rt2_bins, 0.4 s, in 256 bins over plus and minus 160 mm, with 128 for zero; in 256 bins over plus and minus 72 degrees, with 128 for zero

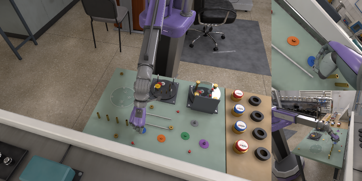R 787 307 25, 0 0 -100, 93 35 0, 0, tips 17 38 104, 20 55 103, 7 34 81, -9 30 73, -17 30 64. Base. Camera 1145 536 852, -52 -37 -77, -54 84 -4

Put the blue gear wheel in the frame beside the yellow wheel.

0 125 127 157 128 128 125 255 128 128 128 128 128 128 128 128 126 128 128 126 128 128 127 128 128 128
